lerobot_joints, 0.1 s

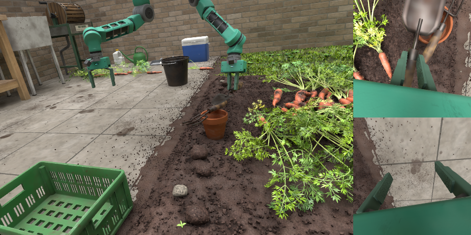R joints 20 -23 8 98 151 98 -64, 289 -336 353, 3 1 -100, 25 -97 0, 104. L joints 45 -50 23 86 37 -55 119, 190 329 277, 37 -3 -93, -26 -96 -7, 22. Torso joints 12. Base. Camera 1301 493 626, -85 -36 -38, -34 93 -12
{"right_j1.pos": 20.1, "right_j2.pos": -23.2, "right_j3.pos": 8.1, "right_j4.pos": 97.8, "right_j5.pos": 151.1, "right_j6.pos": 97.8, "right_j7.pos": -64.3, "right_grip.pos": 100, "left_j1.pos": 45.3, "left_j2.pos": -49.7, "left_j3.pos": 22.9, "left_j4.pos": 85.7, "left_j5.pos": 37.4, "left_j6.pos": -55.1, "left_j7.pos": 119.4, "left_grip.pos": 21, "t1.pos": 11.9, "forward.pos": 0.0, "left.pos": 0.0, "turn_left.pos": 0.0}

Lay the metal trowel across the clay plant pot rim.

{"right_j1.pos": 20.1, "right_j2.pos": -23.6, "right_j3.pos": 8.1, "right_j4.pos": 98.1, "right_j5.pos": 150.9, "right_j6.pos": 97.7, "right_j7.pos": -64.3, "right_grip.pos": 100, "left_j1.pos": 46.4, "left_j2.pos": -50.0, "left_j3.pos": 22.8, "left_j4.pos": 85.9, "left_j5.pos": 37.8, "left_j6.pos": -55.4, "left_j7.pos": 118.2, "left_grip.pos": 0, "t1.pos": 12.0, "forward.pos": 34.2, "left.pos": -4.4, "turn_left.pos": -4.9}
